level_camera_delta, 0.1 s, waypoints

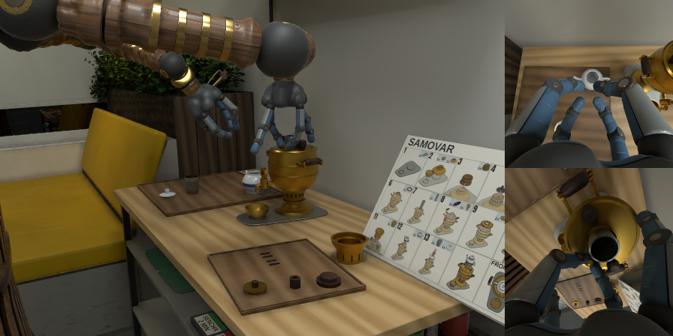R 87 230 1332, 0 100 0, 69 0 -72, 10, tips 0 -14 178, 115 0 177, 1 15 177, -124 0 174. L -86 214 1565, 57 77 29, 80 -45 -39, 30, tips 0 25 179, 24 0 179, 0 -25 179, -25 0 179. Base. Camera 451, -1 22 98, 100 4 0

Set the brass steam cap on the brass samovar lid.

R500500500499500500490t500502499i501500500m499494497r498500499 L500500500500500500499t500500500i500500500m500500500r500500500 B499499500
